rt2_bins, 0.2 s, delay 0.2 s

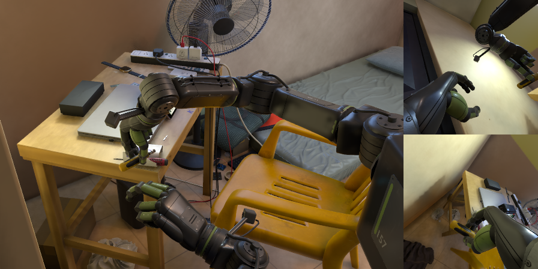R 549 -361 138, -8 5 -100, 63 -77 -9, 15, tips 15 30 124, 24 60 125, 7 60 125, -10 43 56, -22 42 51. L 519 -149 177, 82 -42 -38, -34 17 -93, 40, tips 15 -19 124, 24 -74 126, 7 -75 125, -10 -40 66, -22 -39 60. Camera 425 415 721, -3 -83 -56, -100 2 2

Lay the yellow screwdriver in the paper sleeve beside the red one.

0 131 110 125 135 129 101 254 128 128 128 128 128 128 128 128 128 128 128 128 128 128 128 128 128 128 128 128 128 150 128 128 128 128 128 128 128 128 128 128 128 128 128 128 128
